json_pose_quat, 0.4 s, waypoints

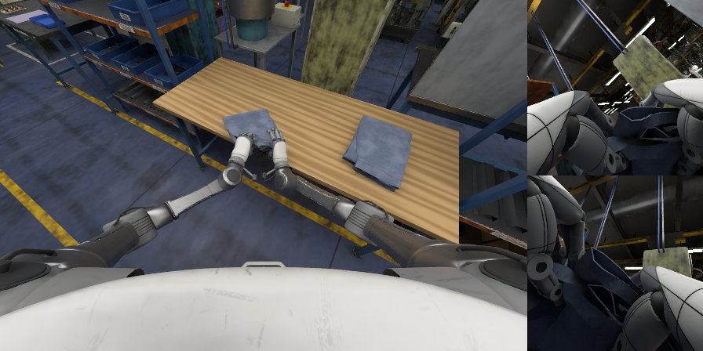R 724 -22 66, 84 38 -40, 49 -19 85, 76, tips 11 5 134, 25 96 136, 7 96 136, -11 97 132. L 690 48 98, 79 -23 -57, -55 15 -82, 9, tips 15 -31 135, 25 -55 136, 7 -56 137, -11 -52 132. Base. Head 0 57. Camera 126 0 693, 54 0 -84, 0 -100 0
{"right": {"position": [0.724, -0.022, 0.066], "rotation": [0.206, 0.579, 0.603, 0.509], "gripper": 0.076, "thumb": [0.011, 0.005, 0.134], "index": [0.025, 0.096, 0.136], "middle": [0.007, 0.096, 0.136], "ring": [-0.011, 0.097, 0.132]}, "left": {"position": [0.690, 0.048, 0.098], "rotation": [0.279, -0.533, 0.707, -0.372], "gripper": 0.009, "thumb": [0.015, -0.031, 0.135], "index": [0.025, -0.055, 0.136], "middle": [0.007, -0.056, 0.137], "ring": [-0.011, -0.052, 0.132]}, "base": [0.000, 0.000, 0.000], "head": [-0.001, 0.999]}

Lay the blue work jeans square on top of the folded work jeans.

{"right": {"position": [0.728, -0.034, 0.079], "rotation": [0.219, 0.559, 0.634, 0.487], "gripper": 0.075, "middle": [0.006, 0.096, 0.136]}, "left": {"position": [0.690, 0.048, 0.096], "rotation": [0.278, -0.534, 0.707, -0.372], "gripper": 0.000, "thumb": [0.017, -0.050, 0.130], "index": [0.024, -0.047, 0.133], "middle": [0.006, -0.051, 0.134], "ring": [-0.011, -0.051, 0.132]}, "head": [-0.001, 0.998]}
